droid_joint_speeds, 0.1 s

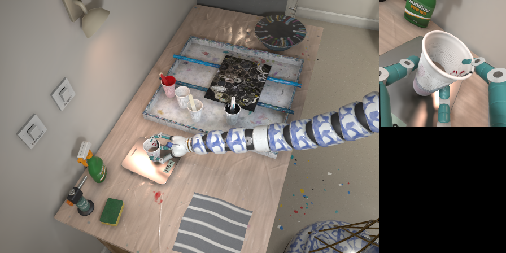R joints -15 11 2 10 51 0 43, 960 -10 74, 91 21 -35, 23 -97 0, 59, tips 0 -45 146, 34 21 150, -23 17 149. Torso joints 724. Camera 507 537 1164, 27 -52 -81, -92 -38 -6

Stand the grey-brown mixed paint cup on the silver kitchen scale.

[0.03, 0.00, -0.02, 0.00, -0.05, 0.00, 0.02, 0.69, 0.000, -0.082, 0.005, 0.044, 0.037, 0.003, -0.029, 0.038, 0.004, 0.001]
